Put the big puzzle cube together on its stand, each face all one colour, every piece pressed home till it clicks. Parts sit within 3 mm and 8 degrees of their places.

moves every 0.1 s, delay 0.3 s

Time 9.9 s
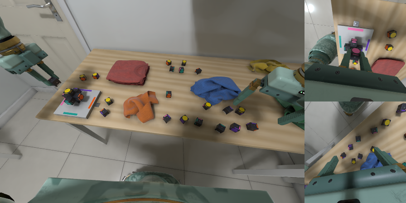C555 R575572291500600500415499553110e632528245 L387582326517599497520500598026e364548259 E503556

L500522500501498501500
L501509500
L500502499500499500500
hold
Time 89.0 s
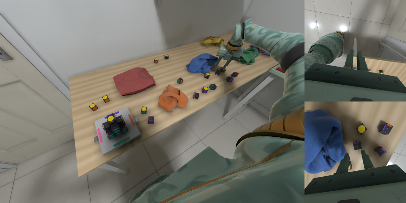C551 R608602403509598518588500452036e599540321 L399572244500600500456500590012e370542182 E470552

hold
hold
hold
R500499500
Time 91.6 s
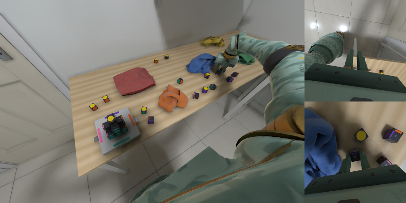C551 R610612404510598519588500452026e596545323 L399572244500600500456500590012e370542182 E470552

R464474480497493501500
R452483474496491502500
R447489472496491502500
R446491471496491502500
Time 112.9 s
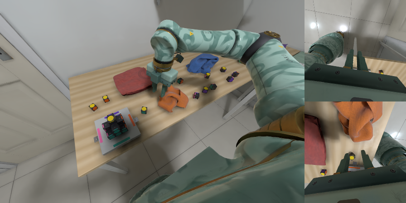C551 R507589332494600493580501440036e583540330 L399571243500600500456500590012e370542182 E470552

R552505517498489501500
R551506517498489500500
R552507517498488500500
R551510517498488500500
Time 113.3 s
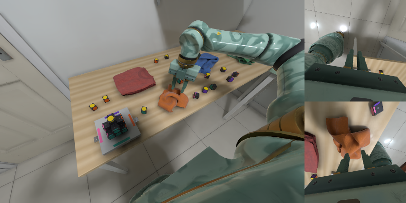C551 R530592340494599489589501455036e602539319 L399571243500600500456500590012e370542182 E470552

R548514516498489500500
R533518511499492500500
R518518506499494500500
R507511502
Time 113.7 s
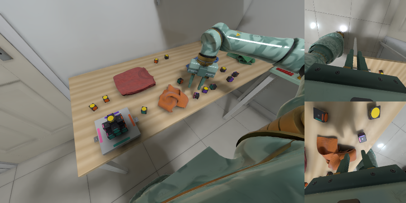C551 R552597348495599484596500471036e611540309 L399571243500600500456500590012e370542182 E470552

hold
R500500499
hold
hold
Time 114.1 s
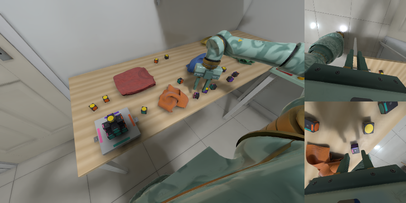C551 R557602350496598483597500476036e612540308 L399571243500600500456500590012e370542182 E470552

R500510501500499499500
R501521502
R501522502
R500518500
R499512499
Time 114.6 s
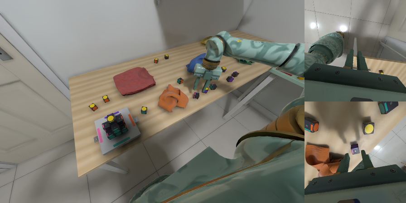C551 R557605350497598483597499477036e611541309 L399571243500600500456500590012e370542182 E470552

R500506500
hold
R500500500
hold
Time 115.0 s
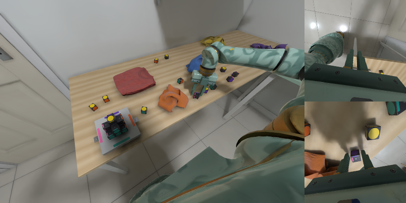C551 R557612350497598483597499477036e611542310 L399571243500600500456500590012e370542182 E470552

hold
R500499499500500500464
hold
hold
R501500500
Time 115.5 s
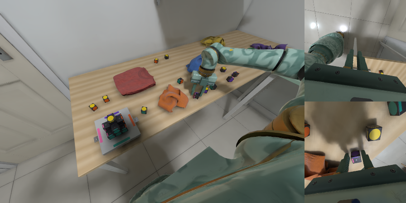C551 R557612350497598483597499477026e611542310 L399571243500600500456500590012e370542182 E470552

R501497500
R500482500
R500465499500499500500
R498453498500496500500
R493448497500493500500
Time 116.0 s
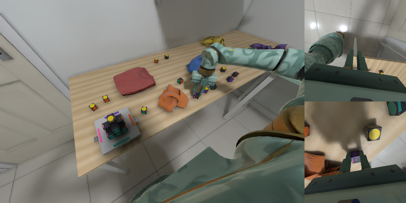C551 R558611350497598483597499477026e611541309 L399571243500600500456500590012e370542182 E470552

R480450493500492500500
R467459489499492500500e484492519
R456473485499491500500e478489524
R449486483500491500500e473493526
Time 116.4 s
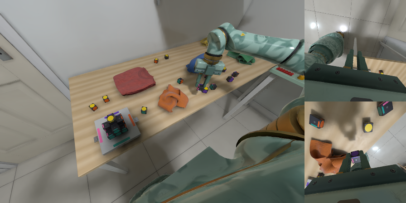C551 R555590349497599484599500484026e610539310 L399571243500600500456500590012e370542182 E470552

R446495482500492500500e466498529
R445499482499492500500e462499529
R445499482500492501500
R444499482500492501500
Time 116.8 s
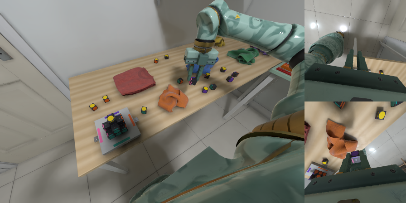C551 R532580342501599483600499498026e598536322 L399572244500600500456500590012e370542182 E470552

R444499482500492501500
R444499482500492501500
R445500482499492501500
R444500482499492501500
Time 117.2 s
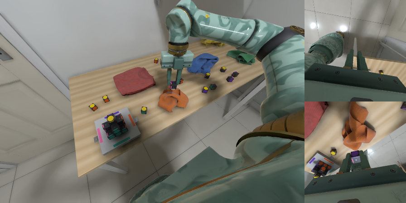C551 R510579334503599483600498509026e578535333 L399571243500600500456500590012e370542182 E470552

R444499482500492501500
R443499482500492501500
R444499482500493501500
R444500482500492501500
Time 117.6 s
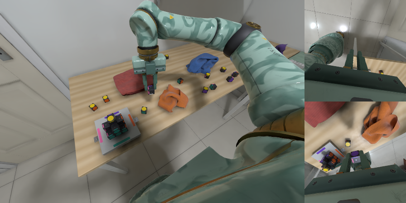C551 R486579326505598483598499522026e553535337 L399571243500600500456500590012e370542182 E470552

R444500482500492501500
R444501482500492501500
R448512483500492501500
R455526486500492501500
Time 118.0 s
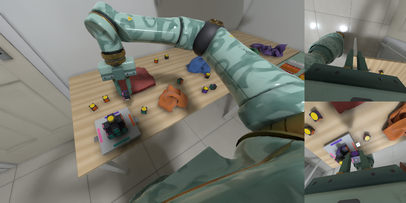C551 R462579318507598484594498533026e527533333 L399572243500600500456500590012e370542182 E470552

R469542491500492502500
R483552495500492502500
R494545498500494501500
R499531500500497501500
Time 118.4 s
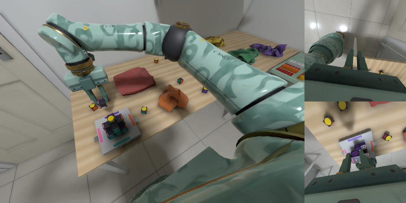C551 R441587311509598485589498545026e508537325 L399572243500600500456500590012e370542182 E470552

R500516500
hold
hold
hold
